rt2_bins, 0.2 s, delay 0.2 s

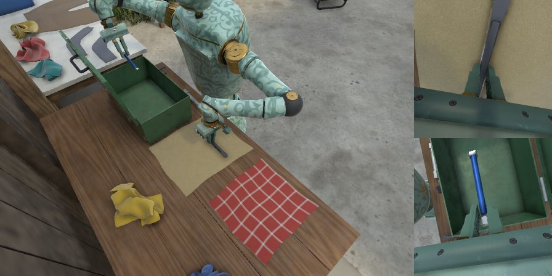R 463 -153 235, 0 47 -88, 100 -1 0, 15. L 370 361 23, -1 0 -100, 100 -2 -1, 12. Base. Camera 753 833 863, -36 -47 -81, -78 63 -2

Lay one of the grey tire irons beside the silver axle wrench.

0 128 128 128 128 128 128 255 128 128 128 128 128 128 189 128 128 128
